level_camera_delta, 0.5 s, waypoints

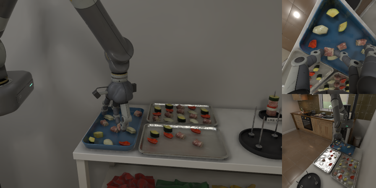R -82 423 821, -2 100 3, -45 -4 89, 28, tips 0 -27 176, 30 110 168, 0 25 178, -30 112 166. Base. Camera 491, 0 35 94, 100 1 0

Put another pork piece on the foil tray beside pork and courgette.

R583494512500606500485t500504499i500500500m500495499r500500500 B500500500
